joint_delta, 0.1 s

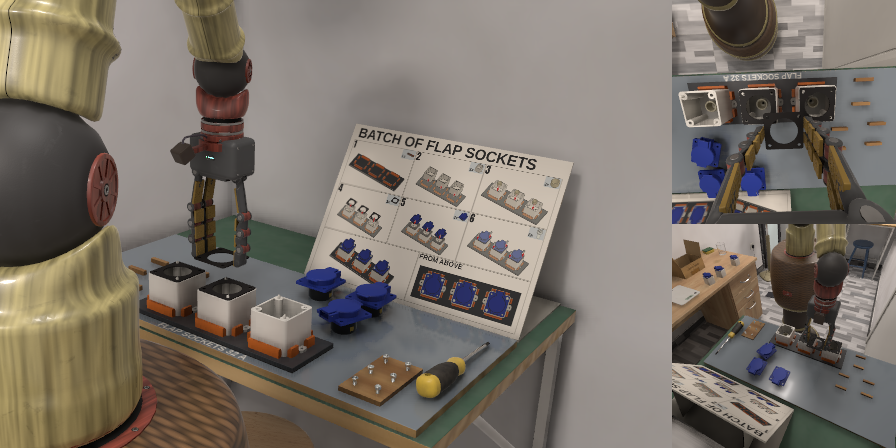R joints -29 24 32 83 0 41 28, 567 294 122, 0 1 -100, 0 100 1, 62. Torso joints 279. Camera -309 -507 559, 79 53 -31, 57 -82 5

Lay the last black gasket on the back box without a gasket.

R538455518551495481466496
